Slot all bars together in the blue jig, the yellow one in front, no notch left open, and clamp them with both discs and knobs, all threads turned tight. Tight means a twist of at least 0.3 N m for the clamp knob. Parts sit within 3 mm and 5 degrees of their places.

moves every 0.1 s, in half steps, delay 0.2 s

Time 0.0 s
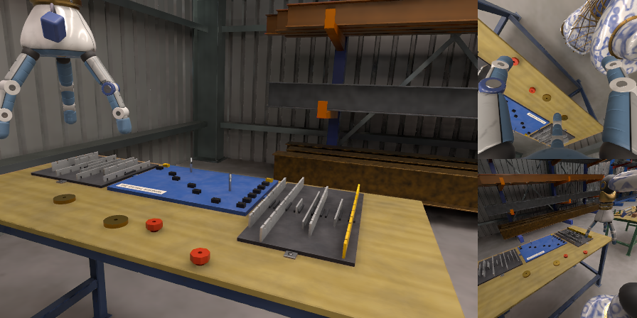C513 R438510366500600500400500509142t500418647i571541647m429541647e389454301

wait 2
B499498501
B498496502
B497493503
B496491503
B494489504
B493488505
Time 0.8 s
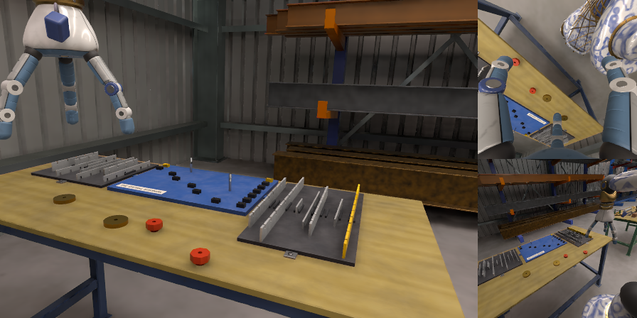C513 R439510365500600500400500509142t500418647i571541647m429541647e390454300

B493486506
B492483506
B491481507
B490479508
B489478509
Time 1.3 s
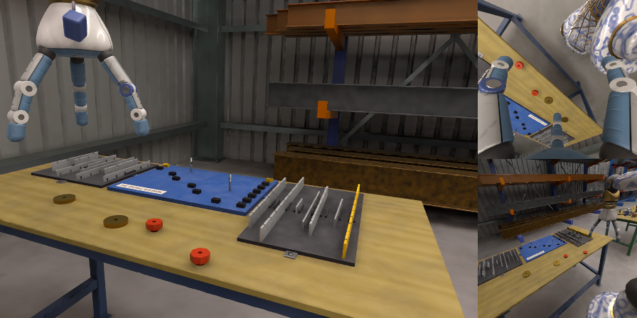C513 R446511362500600500400500506142t500418647i571541647m429541647e397454296

B488476510
B488474510
B487472511
B486470511
B485469512
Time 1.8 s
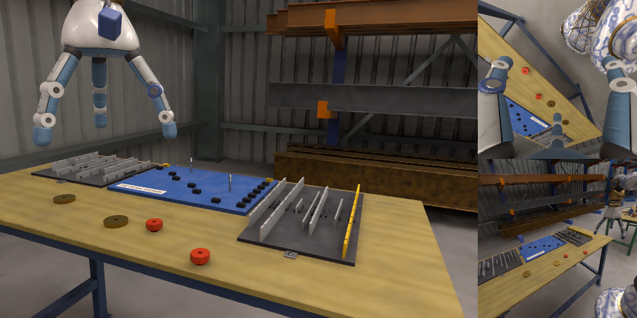C513 R458511356500600500400500502142t500418647i571541647m429541647e413454288

B484467513
B483466514
B483464514
B482463514
B482461515
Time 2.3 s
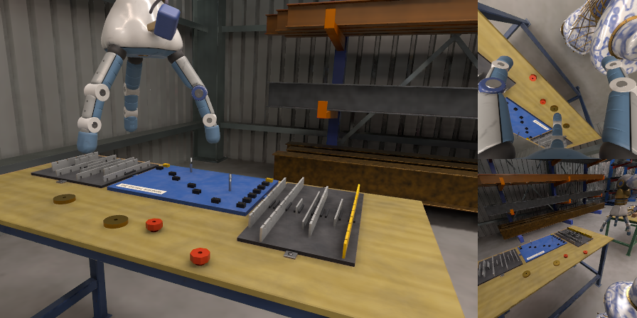C513 R471510350500600500400500498142t500418647i571541647m429541647e427453281

B481461515
B481460516
B480458516
B479457517
B479457517
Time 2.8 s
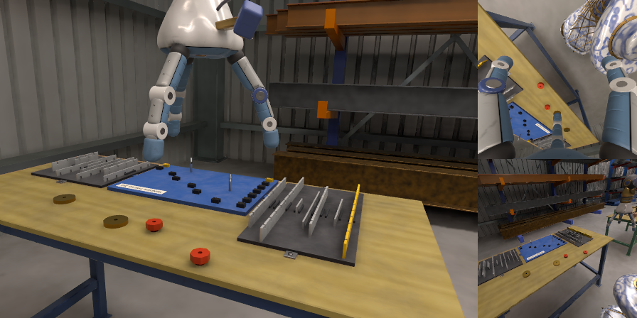C513 R489510344500600500400500492142t500418647i571541647m429541647e449454272

B479456517
B479455517
B478454518
B478454518
B478454518
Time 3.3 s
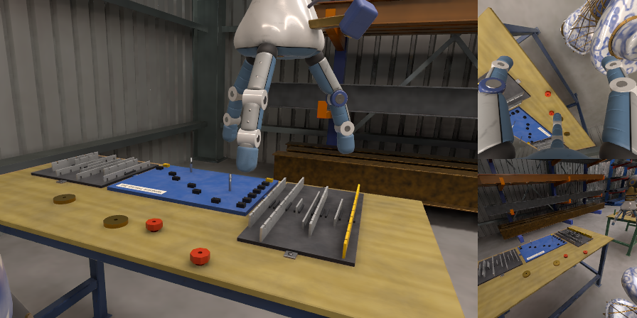C513 R510511338500600500401500486142t500418647i571541647m429541647e474454264

B478454518
B478453518
B478453518
B478453519
B478453519
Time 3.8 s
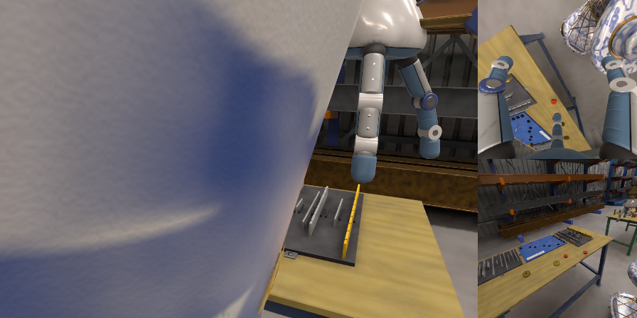C513 R534510332500600500402500478142t500418647i571541647m429541647e507454255

B478453518
B478454517
B478454518
B478455518
B479456517
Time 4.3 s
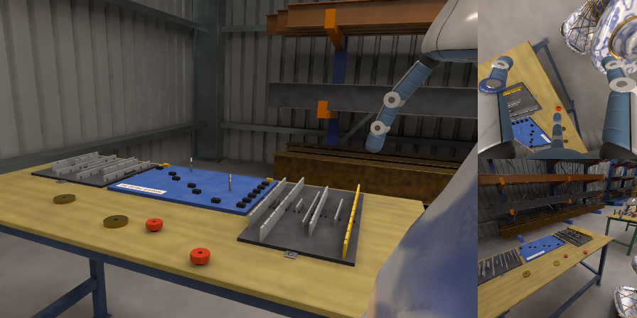C513 R554511330500600500404500472142t500418647i571541647m429541647e529454251

B479456517
B479457517
B480457517
B481459516
B481460516
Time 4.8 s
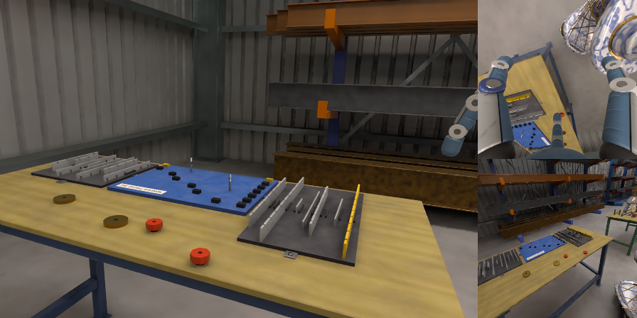C513 R575511328500600500406500466142t500418647i571541647m429541647e556454248

B481461515
B481462515
B482463514
B483465514
B484466513
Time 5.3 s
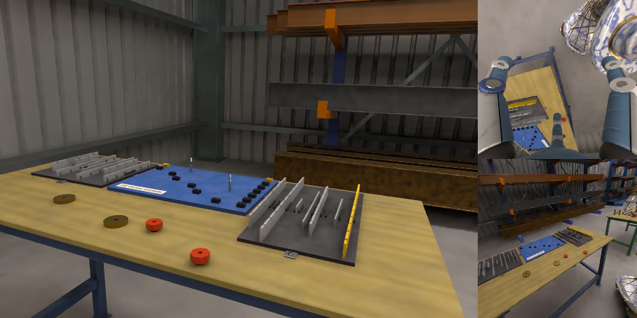C513 R595511327500600500408500460142t500418647i571541647m429541647e580454247

B485468512
B485469512
B486471512
B487473511
B488475510
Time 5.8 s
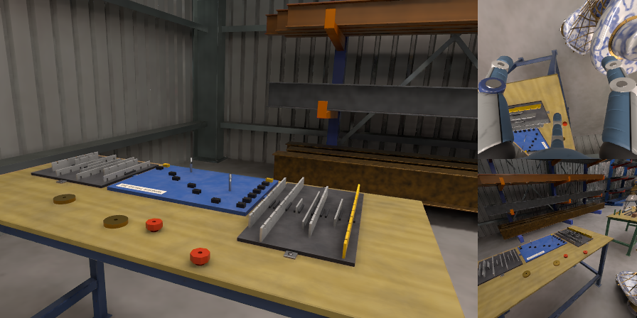C513 R610511328500600500410500456142t500418647i571541647m429541647e600454247

B488476509
B489478508
B490480508
B491482507
B492484506
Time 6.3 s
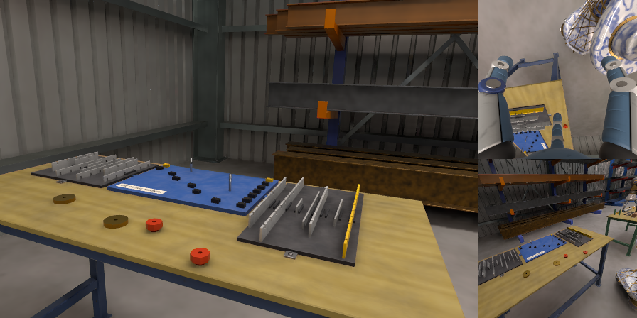C513 R622510329500600500412500453142t500418647i571541647m429541647e616454247

B493486505
B495488505
B496490504
B496492503
B497494502
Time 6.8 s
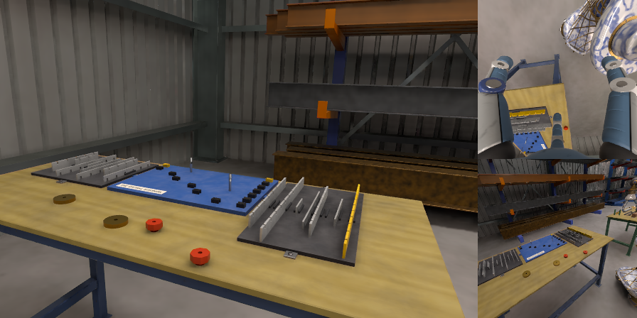C513 R629510330500600500413500451142t500418647i571541647m429541647e625454248

B498496502
hold
hold
B500498501
B500495503
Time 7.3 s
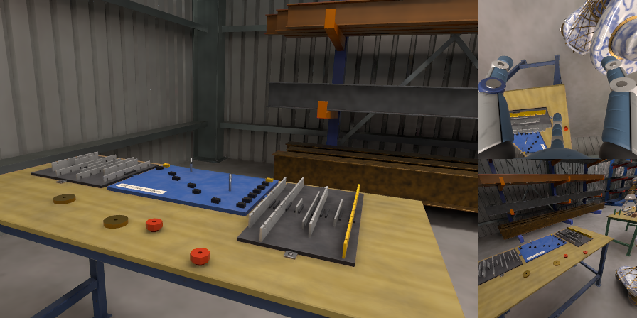C513 R631511330500600500413500450142t500418647i571541647m429541647e628454248

B500492504
B500490505
B500488507
B500486508
B500484509
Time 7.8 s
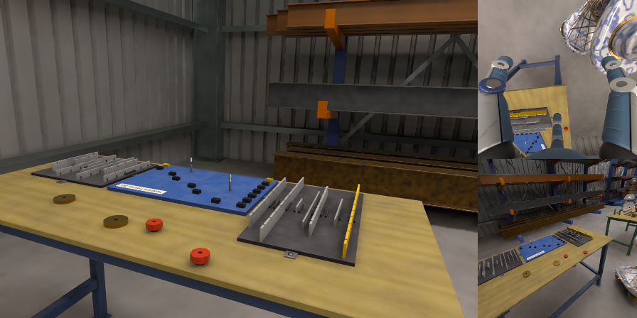C513 R633510332500600500414500449142t500418647i571541647m429541647e632454251

B500482510
B500480511
B500478512
B501475514
B501473515
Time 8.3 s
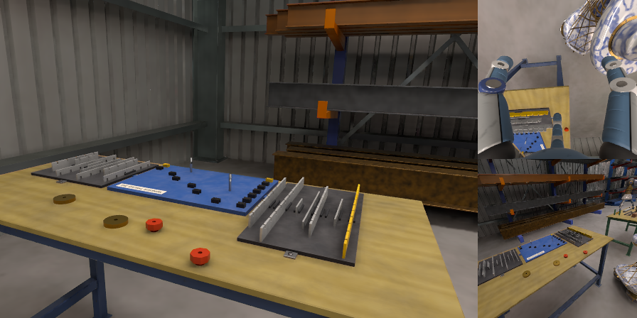C513 R639510338500600500416500445142t500418647i571541647m429541647e641454257

B500471516
B500470516
B501468518
B501466519
B500464520
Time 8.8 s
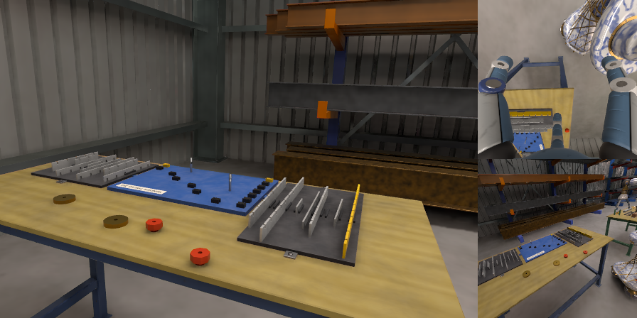C513 R647510348500600500420500440142t500418647i571541647m429541647e654454267

B500462521
B501461522
B501459523
B501458523
B501456524
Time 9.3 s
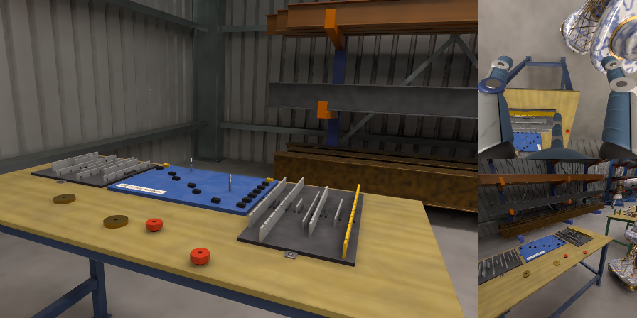C513 R655510360500600500424500435142t500418647i571541647m429541647e666454278

B501454525
B501453526
B501452527
B501450528
B501449528
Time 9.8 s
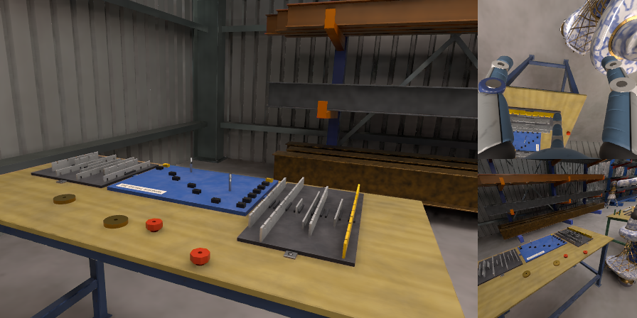C513 R666510377500600500431500428142t500418647i571541647m429541647e684454296

B502448529
B502447529
B501446530
B501445530
B502444531
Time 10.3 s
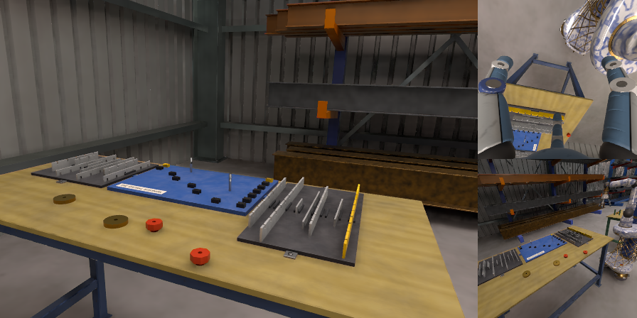C513 R676511400500600500440500420142t500418647i571541647m429541647e705454323

B502443532
B502443532
B501442532
B501441533
B502441533
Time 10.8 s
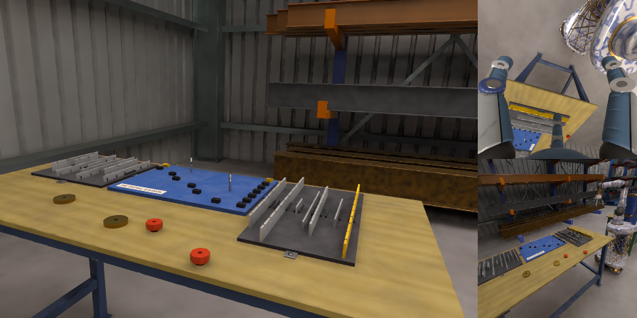C513 R683510420500600500449500414142t500418647i571541647m429541647e719453345

B502440533
B502440533
B502440533
B502440533
B502440534
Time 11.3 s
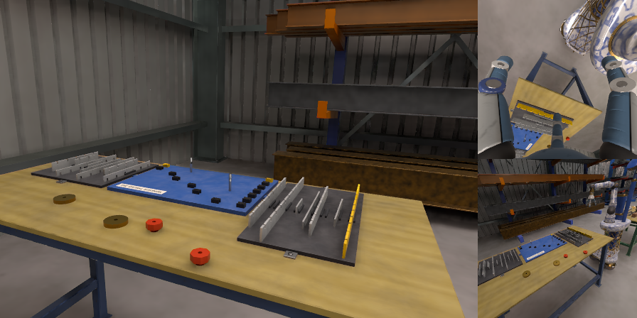C513 R688510446500600500460500408142t500418647i571541647m429541647e733453376

B502440534
B501440533
B501439533
B502440533
B502441533
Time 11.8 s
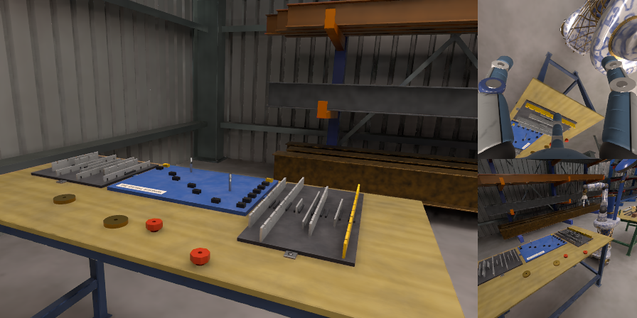C513 R689510474500600500474500404142t500418647i571541647m429541647e745453414

B502441533
B502441533
B502442532
B501443531
B501444531
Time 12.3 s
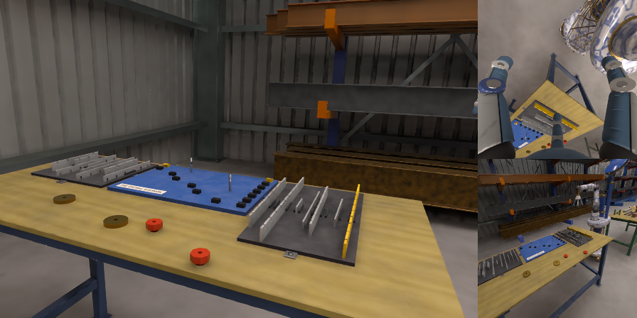C513 R688511497500600500485500401142t500418647i571541647m429541647e749454441

B502444531
B502445531
B501446530
B501447529
B501448528
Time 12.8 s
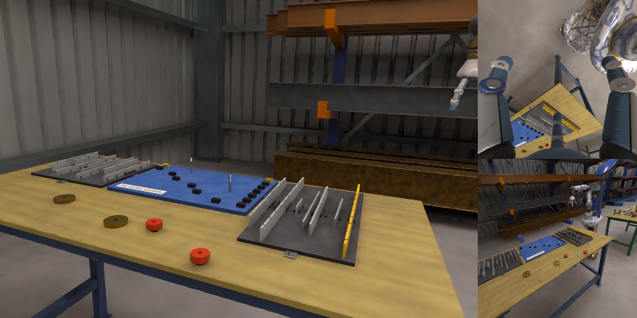C513 R683511521500600500497500400142t500418647i571541647m429541647e751454472

B501450528
B501451528
B502452527
B501453526
B501455525
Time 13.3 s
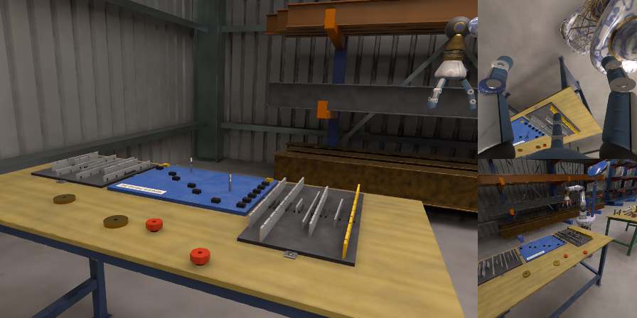C513 R677510542500600500507500400142t500418647i571541647m429541647e750453501

B501457524
B501458523
B501459522
B501461521
B501463521
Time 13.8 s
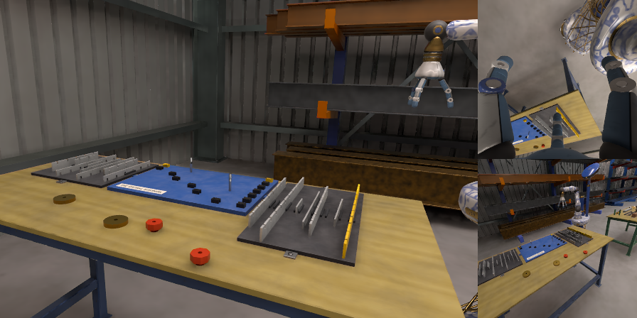C513 R669511561500600500517500402142t500418647i571541647m429541647e745453531

B500465520
B500467519
B500469517
B501470516
B501472515
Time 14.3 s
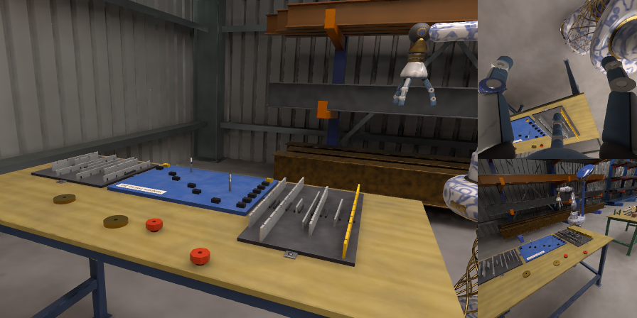C513 R663510573500600500524500403142t500418647i571541647m429541647e741453546

B500474515
B500476514
B500478512
B500481510
B500483509
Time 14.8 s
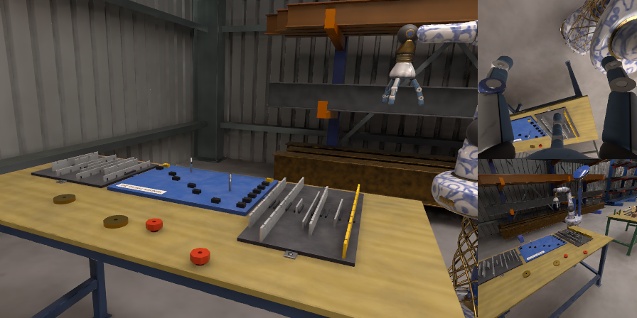C513 R657510583500600500529500404142t500418647i571541647m429541647e736453561

B500485509
B500486508
B500489506
B500491505
B500493504
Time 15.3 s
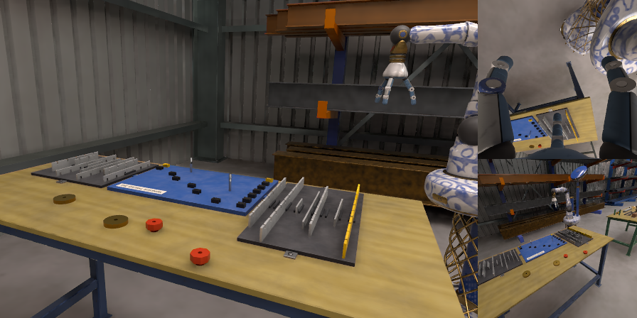C513 R653511588500600500532500405142t500418647i571541647m429541647e733453569

B500496502
B500498501
hold
hold
hold
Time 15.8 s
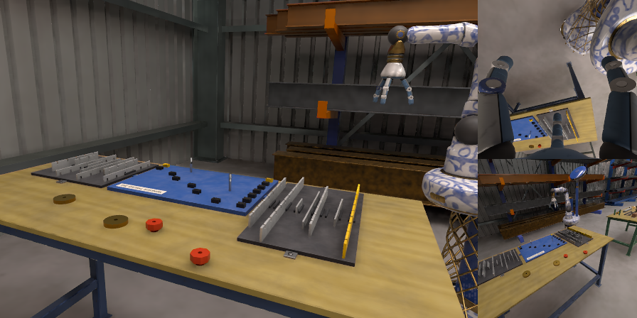C513 R652510590500600500533500406142t500418647i571541647m429541647e732453573

hold
B501499501
B503495504
B506489508
B510484511
B513480515
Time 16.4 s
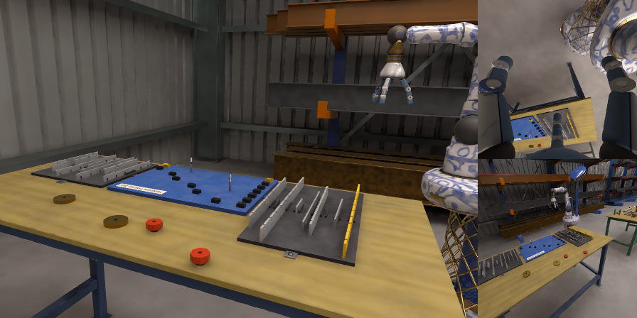C513 R650510591500600500535500406142t500418647i571541647m429541647e729454574

B516475519
B519470522
B522465525
B525461529
B528458532
